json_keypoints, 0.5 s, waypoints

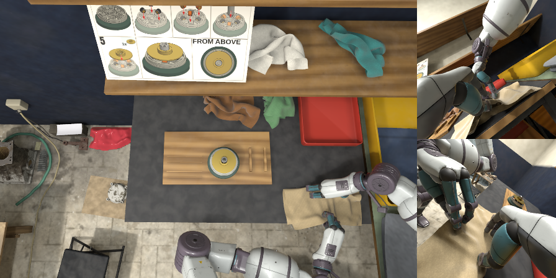R 638 -45 27, -1 0 -100, -23 97 1, 59, tips 21 19 153, 30 98 155, 6 98 154. L 543 -68 45, 71 -5 -71, -71 5 -71, 0, tips 21 -49 154, 32 -63 155, 6 -61 154. Base. Camera 458 383 1209, 25 5 -97, 19 -98 0
{"right": {"points": [638.7, -45.7, 147.5, 646.8, -83.6, 27.3, 628.6, -6.9, 27.7], "thumb": [21.3, 18.6, 152.7], "index": [29.6, 97.5, 154.6], "middle": [5.7, 98.1, 154.5]}, "left": {"points": [458.6, -62.3, 129.9, 536.3, -67.4, 38.1, 550.4, -68.3, 52.2], "thumb": [21.2, -49.2, 154.1], "index": [32.4, -62.9, 155.1], "middle": [5.9, -60.8, 154.4]}, "base": [0.0, 0.0, 0.000]}

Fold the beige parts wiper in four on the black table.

{"right": {"points": [638.7, -45.6, 138.5, 646.8, -83.8, 18.3, 628.6, -6.8, 18.7], "thumb": [21.3, 18.3, 152.8], "index": [29.6, 97.6, 154.6], "middle": [5.7, 98.1, 154.4]}, "left": {"points": [458.7, -62.3, 129.9, 536.3, -67.3, 38.0, 550.6, -68.3, 52.3], "thumb": [24.1, -74.4, 144.6], "index": [29.0, -45.9, 148.2], "middle": [6.6, -53.6, 150.8]}, "base": [-0.2, 0.0, 0.000]}
